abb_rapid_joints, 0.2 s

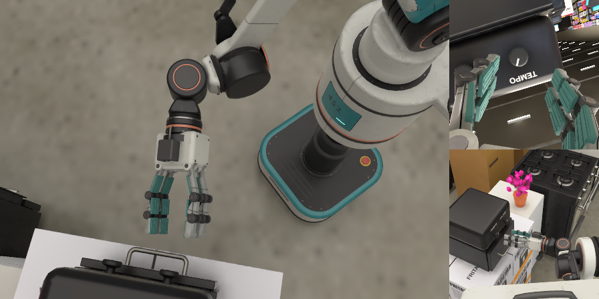R joints 15 30 152 81 66 -56, 664 67 1264, 62 77 -15, -62 60 50, 70. Torso joints 275. Camera 639 192 1968, -16 -25 -95, -82 58 -1
MoveAbsJ [15.0,30.2,152.0,80.8,66.0,-56.0], vmax, fine, tool0;
g_MoveTo 69.9;
Set_torso [274.9];

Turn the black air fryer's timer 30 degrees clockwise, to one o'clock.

MoveAbsJ [16.6,28.2,150.9,80.9,67.8,-56.3], vmax, fine, tool0;
